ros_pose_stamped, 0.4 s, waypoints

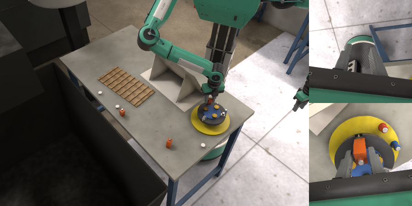R 388 83 972, 0 0 -100, -60 80 0, 31. L 270 517 1007, 0 0 -100, 75 -66 0, 35. Base. Camera 1337 211 2023, -58 -29 -76, -44 90 -1
right_pose: {position: {x: 0.3880, y: 0.0828, z: 0.9719}, orientation: {x: 0.318, y: -0.948, z: 0.001, w: 0.002}}
right_gripper: {position: 0.0309}
left_pose: {position: {x: 0.2701, y: 0.5165, z: 1.0065}, orientation: {x: -0.910, y: -0.414, z: 0.000, w: 0.000}}
left_gripper: {position: 0.0355}
base: {forward: 0.0000, left: 0.0000, turn_left: 0.000}

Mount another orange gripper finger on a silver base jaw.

right_pose: {position: {x: 0.3880, y: 0.0826, z: 0.9990}, orientation: {x: 0.318, y: -0.948, z: 0.001, w: 0.003}}
right_gripper: {position: 0.0399}
left_pose: {position: {x: 0.2700, y: 0.5165, z: 1.0063}, orientation: {x: -0.910, y: -0.414, z: 0.000, w: 0.001}}
base: {forward: 0.0000, left: -0.0001, turn_left: 0.000}
